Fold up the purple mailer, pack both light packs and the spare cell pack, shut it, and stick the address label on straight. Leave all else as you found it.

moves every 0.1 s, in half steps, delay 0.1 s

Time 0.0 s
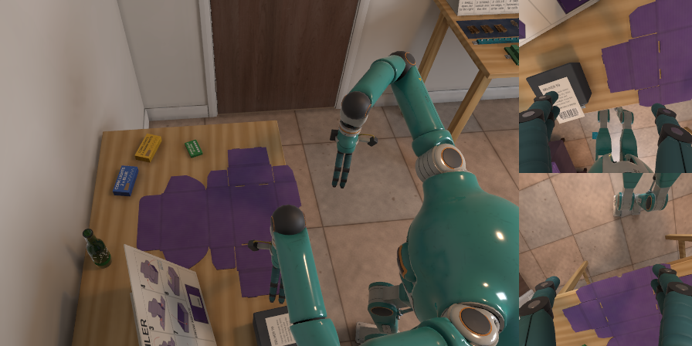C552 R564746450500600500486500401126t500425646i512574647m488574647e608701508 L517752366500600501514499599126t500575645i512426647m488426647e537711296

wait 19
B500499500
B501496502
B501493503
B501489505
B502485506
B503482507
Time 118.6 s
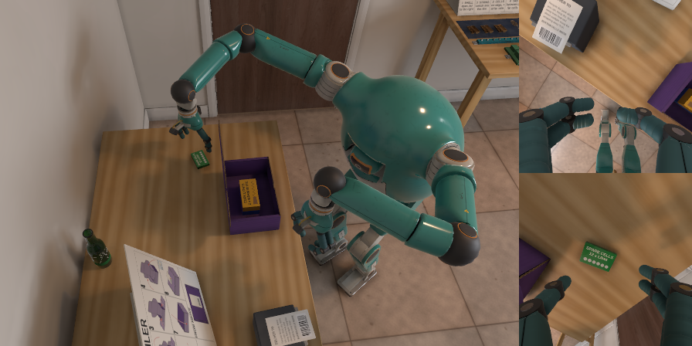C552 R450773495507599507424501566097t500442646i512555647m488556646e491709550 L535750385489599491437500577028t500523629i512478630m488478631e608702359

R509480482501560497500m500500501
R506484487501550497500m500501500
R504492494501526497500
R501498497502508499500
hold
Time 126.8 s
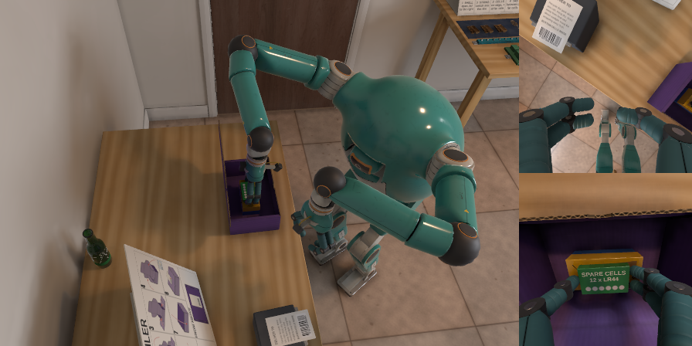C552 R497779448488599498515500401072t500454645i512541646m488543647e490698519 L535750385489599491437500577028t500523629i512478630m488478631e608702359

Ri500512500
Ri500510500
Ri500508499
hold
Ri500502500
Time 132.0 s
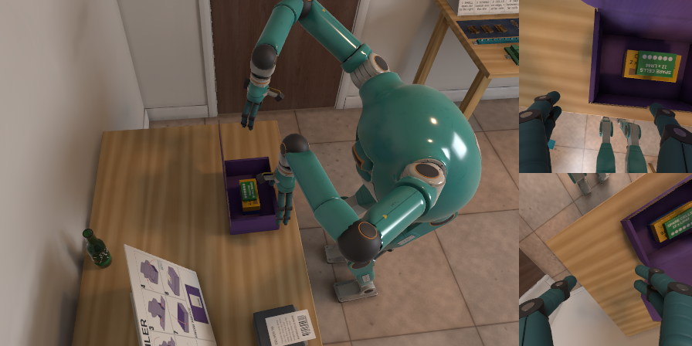C552 R498745498492600496461493408073t500454646i512545647m488544647e534688569 L515766427483598494483503598115t500566646i512434647m488434647e557708363

R474482485453532478500t500505500i500488500m500488500 L453516473485506518500t500494500i500511500m500511500
R474480485453532478500t500507500i500488500m500488500 L469512481489504512500t500495500i500512500m500511500
R476480485453532479500t500511500i500488500m500488500e512524536 L489504493496502506500t500496500i500512500m500511500
R476482485451532480500t500512500i500493500m500495500e511524534 Lt500494500i500512500m500511500
R476482485451530478500t500510500i500494500m500495500e509530533 Lt500493500i500512500m500511500
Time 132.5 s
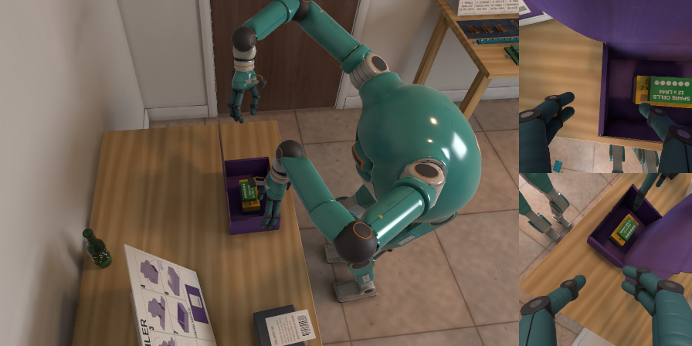C552 R491740493504589454432469434043t500468646i512529647m488527647e536696578 L507769422472595486486510598088t500556646i512452647m488450647e556709363

R476484485452528476500t500505500i500495500m500497500e508534531 Lt500492500i500512500m500511500
R476484485451528474500t500502499i500497499e507534527 Lt500491500i500512500m500512500
R477484482453528473500t500505499i500494499m500495499e504540526 Lt500491500i500512500m500512500
R477484482453526473500t500501500i500499500m500499500e499550523 Lt500491500i500510500m500512500
R478484484453526471500e497564524 Lt500491500i500505500m500505500
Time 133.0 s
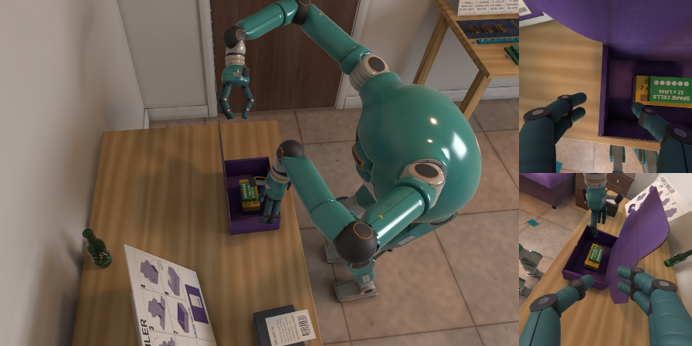C552 R485735488505563422412466467030t500475645i512523647m488523647e537704584 L507768422472595486486510598062t500545646i512467647m488465647e556709363

R478486484452524469500e500574525 L500502500t500489500i500504500m500505500
R477486482450524470500i500501500e498574520 Lt500488500
R479484480451522472500e498578513 Lt500497499i500504499m500504499e500500500
R479486480452522469500e499594511 Lt500488496i500510497m500511497
R479486482453522471500e497598503 Lt500497499i500501499m500502499
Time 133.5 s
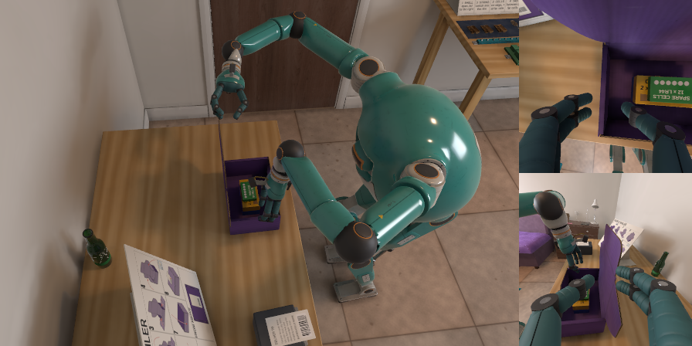C552 R479730483496522403401486501030t500476645i512523647m488522647e537722590 L507769422472595486486510598040t500531646i512474647m488473647e556709363

R486492488466516480500e500574500 Lt500489498i500505499m500506499
R494496496e503532501 Lt500501502i500495502m500495502
Re499510498 Lm500496501
R500500500500500500500
hold
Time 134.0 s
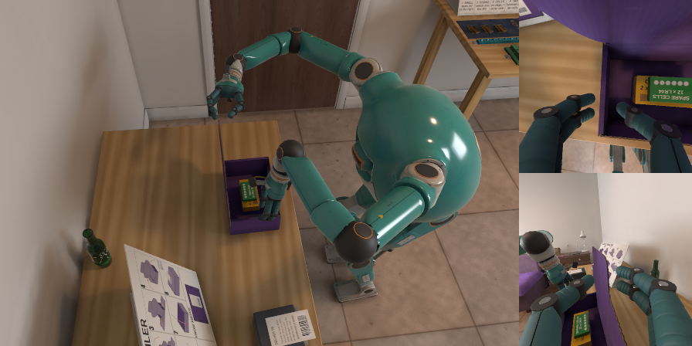C552 R476727480486500401401502514030t500476645i512523647m488522647e536737590 L507768422472595486486510598032t500525645i512476646m488476646e556709363

Li500499500
R502500499
L500516500
R499500503501500502500 L499554498
R496500493501502504500t500501500i500498500m500499500e496508495 L499584498
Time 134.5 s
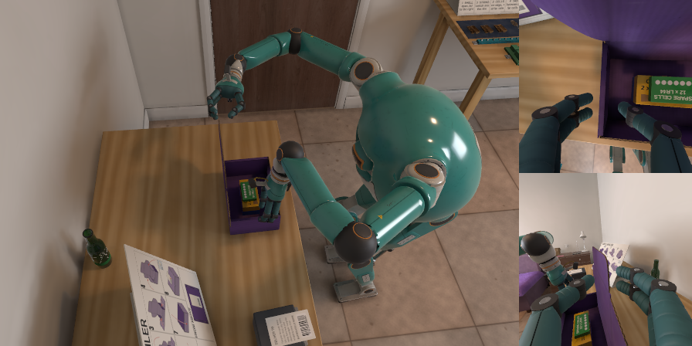C552 R476727480486500401401502514030t500476645i512523647m488522647e536737590 L507774422472595486486510598035t500527646i512474647m488474646e555711363

R493500465t500506499i500495499m500495499e479518475 L499592498500502500500
R492500444t500505500i500496500m500496500e468526460 L499580498
R492500448t500506499i500495499m500495499e471520461 L502566499500500500500
R495500464t500500501i500499500m500499500e481514473 L500546500
R498502480t500502500i500498500m500498500e488510483 Lt500503501
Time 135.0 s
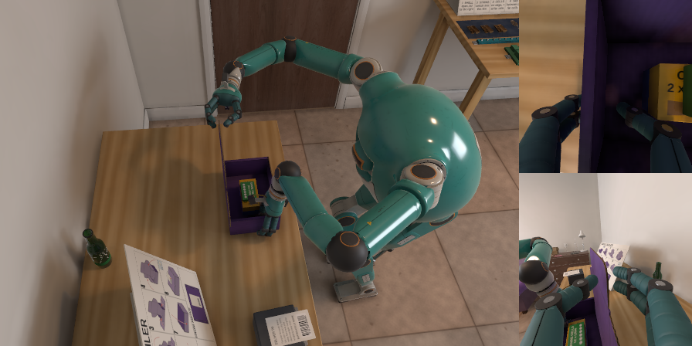C552 R474727470486500401401500514019t500481645i512518646m488518646e531742583 L507790422471595487487509599032t500523644i512474647m488474646e553719363

R496502489t500508497i500494498m500494498e495508491 L503528491t500506502
R494500496t500505500i500496500m500496500e499504498 Lt500508503
Ri500496501m500497501 L503526491t500509504
Rm500498501 Lt500510505
Rt500506498i500495499m500496499 Lt500511505
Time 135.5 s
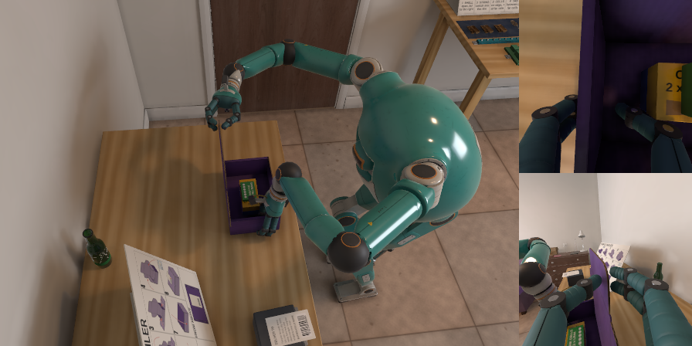C552 R474727469485500401401500515011t500486645i512514647m488514646e530743581 L507790423470595489487508599031t500522643i512474647m488474646e553720363

Rt500501500i500499500m500499500 Lt500512505
Rt500504499i500496499m500497499 Lt500513505
Rt500499502i500499501m500500501 Lt500513505
Rt500502499i500497499m500498499 Lt500514505
Rt500510495i500492496m500492497 Lt500515505
Rt500504500i500495500m500496500
Rt500497502i500502501m500501502 Lt500516504
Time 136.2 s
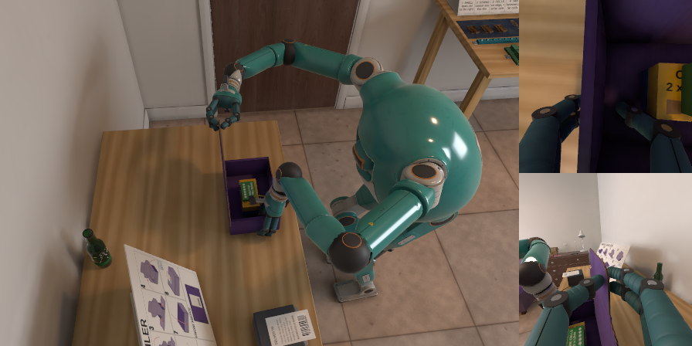C552 R474727469485500401401500515001t500491644i512509646m488509645e530743581 L507790422470595489487508599032t500523645i512474647m488474646e554720362

Rt500502499i500497499m500499500 Lt500517504
R497502497t500511494i500490495m500492496
Rt500518490i500485493m500487493 Lt500518504
Lt500519504
R500504500504500511500t500516491i500485493m500488494
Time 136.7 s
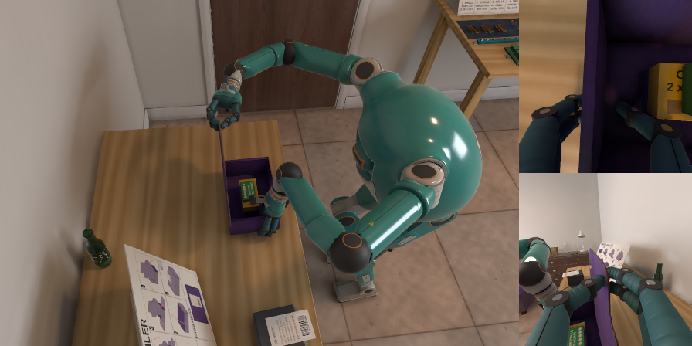C552 R474727468485500401401500515000t500493643i512508646m488508645e530743581 L507790422470595489487508599033t500524645i512474647m488474646e554720362

R511506501507504542500m500488495e508522506
R520508504512506568500t500516492e514530512
R524514503515506577500m500489495
R520520502517506577500
R518528503519506578500i500481492m500491496
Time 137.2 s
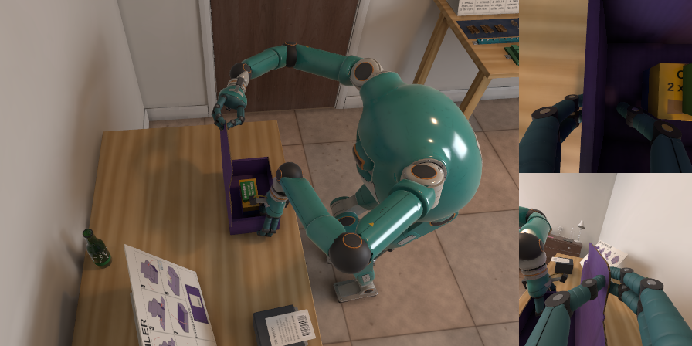C552 R479727469482500402411458516000t500493643i512510646m488506645e532748583 L507790422470595489487508599034t500525645i512474647m488474646e554720362

R515534501519506578500i500479491m500492496 Lt500519503
R511542501521506577500i500477489e516522512
R506544500523506577500
R502544499525506576500t500513493m500489494
R498542501523504577500
